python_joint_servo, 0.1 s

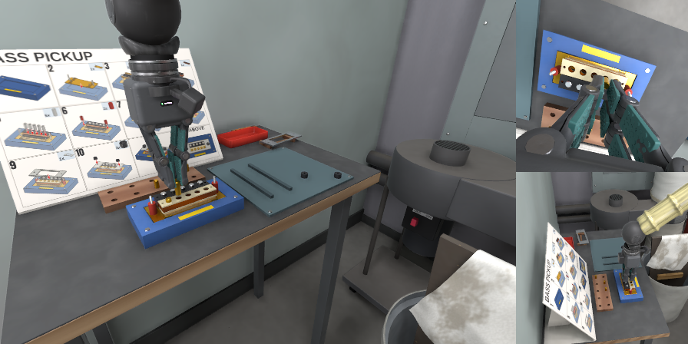R joints 142 -3 -11 91 11 -52 1, 808 -290 81, 0 -1 -100, 25 97 -1, 8. Torso joints 499. Camera 455 -71 274, 55 -71 -44, -79 -62 1
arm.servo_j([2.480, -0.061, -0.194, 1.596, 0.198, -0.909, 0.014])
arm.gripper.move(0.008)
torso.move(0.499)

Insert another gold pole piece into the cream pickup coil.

arm.servo_j([2.478, -0.060, -0.194, 1.596, 0.198, -0.908, 0.014])
arm.gripper.move(0.000)
